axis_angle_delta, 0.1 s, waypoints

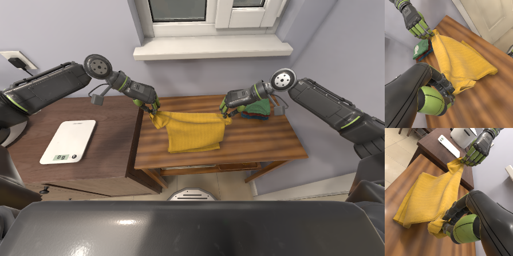R 438 -151 156, 7 12 -99, 5 99 13, 0, tips 16 43 123, 21 57 125, 4 54 124, -12 51 122, -27 53 109. L 446 174 174, 7 0 -100, 3 100 0, 0, tips 15 -44 122, 21 -57 126, 4 -52 124, -12 -51 122, -27 -53 109. Base. Head 0 57. Camera 92 0 599, 54 0 -84, 0 -100 0

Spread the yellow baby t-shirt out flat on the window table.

right position: 1.9 -0.2 -1.1; rotation: 0.00 -1.00 0.00 1.9; thumb: 0.0 0.8 -0.3; index: 0.0 -0.8 -0.3; middle: 0.0 -0.2 -0.1; ring: 0.0 0.0 0.0; little: 0.0 0.0 0.0
left position: 2.1 -0.2 -1.3; rotation: -0.02 -1.00 -0.07 0.4; gripper: 0.0; thumb: 0.1 -0.8 -0.3; index: 0.0 0.8 -0.2; middle: 0.0 0.0 0.0; ring: 0.0 -0.1 0.0; little: 0.0 0.0 0.0
base: 0.0 0.0 0.0
